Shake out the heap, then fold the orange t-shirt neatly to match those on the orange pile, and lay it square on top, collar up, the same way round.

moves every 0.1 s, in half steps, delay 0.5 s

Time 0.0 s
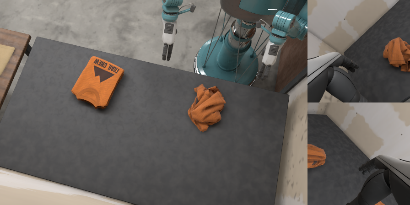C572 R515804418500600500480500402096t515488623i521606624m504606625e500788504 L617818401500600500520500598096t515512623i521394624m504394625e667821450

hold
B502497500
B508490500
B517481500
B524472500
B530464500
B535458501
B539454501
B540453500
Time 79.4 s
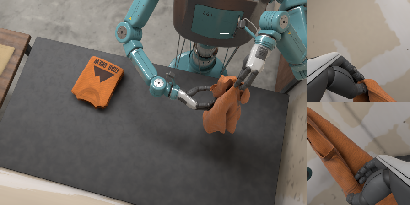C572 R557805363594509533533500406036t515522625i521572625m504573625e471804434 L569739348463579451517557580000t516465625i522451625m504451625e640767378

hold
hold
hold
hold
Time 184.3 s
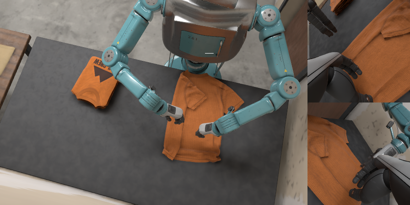C572 R520848348497598483599500487013t515532624i521561626m504561625e455818411 L563861334530595487594469488052t515487625i521420626m504419625e633805369

R592508538504502500500 L511502481504502506500t500501500m500501500
R588508535504502500500e545506477 L509502483502502506500i500499500
R584510535504502500500 L509502485502500506500
R582510533504502500500 L509504485504500506500
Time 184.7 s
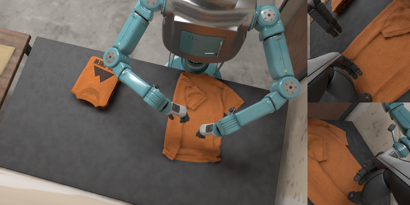C572 R526849351497599483599500487032t515523624i521571626m504571626e457819409 L564861332528595488595470488046t515483625i521422626m504421625e633806369

R580510531504502500500 L509504485504502506500
R576512531504502500500 L507504484504502506500
R572514530504502500500 L507504484502502506500
R570514528504502500500 L507504484502502506500
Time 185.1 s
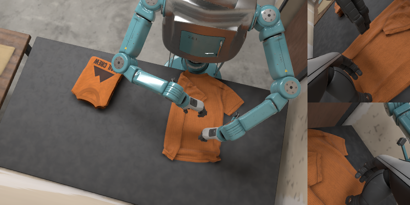C572 R545850358497599486599501485046t515516624i521578626m504578626e467821405 L566861328523597490596475486046t515484625i521422625m504422625e634806369

R567514526504502500500 L509506487504500506500
R563514524504500500500 L509508489504500504500
R561516522504500500500e548500497 L507508488502502504500
R557516521504502500500e541488492 L505506488502502506500
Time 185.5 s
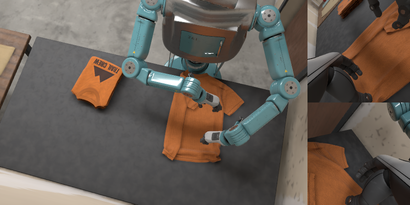C572 R562853365496599489599503484046t515516624i521578626m504578626e478823401 L568862325519598492597480485047t515484625i521422625m504422625e634808370

R553516519e535480488 L507506488502502506500
R549516517504502500500e533478488 L507508488504502506500
R547518515e533478490 L505508488504500506500
R543518515504502498500e535478490 L505508490502500506500
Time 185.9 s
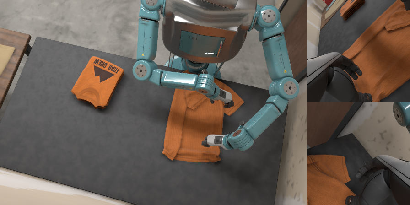C572 R577856371495600493598504483046t515516624i521578626m504578626e490825399 L569864322515599494597485484047t515484625i521422625m504422625e633809370

R539518512504502500500e531480492 L504510492502502506500
R535518510504502500500e530486496 L504510492504502506500
R532520508504502500500e530496502 L504510494504502506500
R526520508504502500500 L504510494502502506500
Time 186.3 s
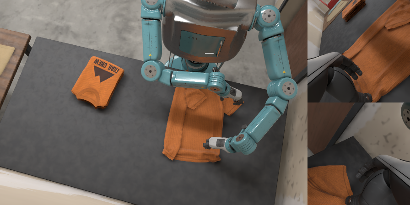C572 R590860376494600496598505482046t515516624i521578626m504578626e501820397 L570865319509599496598490482047t515484625i521422625m504422625e631810370

R524520505504502500500 L504510494502500504500
R520520503 L504512494502500504500
R518522501 L502516496
R516524501 L502518496
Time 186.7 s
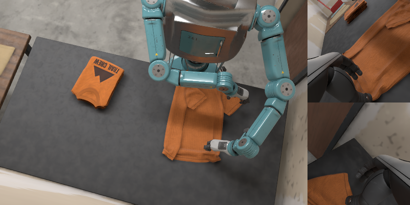C572 R597863378494600499598506480046t515516624i521578626m504578626e506817396 L571867318505600498598494481047t515484625i521422625m504422625e630811370

R516526503 L502522496
R514528501 L502526496
R512528499 L502528498
R510528501 L500526498
